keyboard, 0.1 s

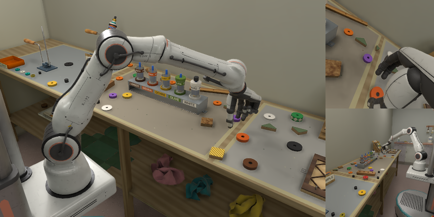R 318 631 998, 0 100 0, 67 0 74, 66, tips 21 23 177, 34 110 178, 9 110 178, -14 57 94, -30 55 84. Base. Camera 1518, 0 50 86, 100 -1 0

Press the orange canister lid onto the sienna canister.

> d3 f2 s2
